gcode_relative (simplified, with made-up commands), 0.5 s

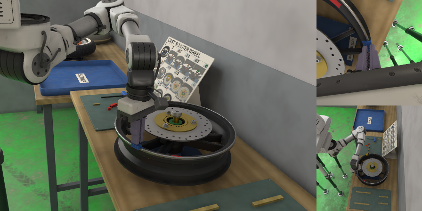R 498 -144 136, 0 0 -100, -86 -50 0, 5. Base. Camera 249 -801 541, 38 83 -40, 92 -38 8

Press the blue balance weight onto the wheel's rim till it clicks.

G91 G1 X0.1 Y0.1 Z-8.4 A0.0 B0.0 C0.0 S0.0
